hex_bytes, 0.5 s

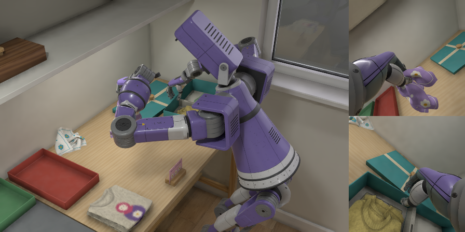R -1 1187 1966, -2 100 0, -90 -2 43, 23, tips 15 28 125, 21 66 125, 4 66 125, -12 65 122. L -214 979 1625, -14 98 14, 70 20 -68, 0, tips 16 -39 125, 22 -52 126, 8 -49 126, -13 -47 122. Base. Camera 1281, 0 55 83, 100 0 0

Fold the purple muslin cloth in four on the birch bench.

8027FA8CF7FB7F47EFE9A8088967D88007BE7ED8017DE7ED800800800800800800800800800FFF800800800800800800800800800800800800800800800
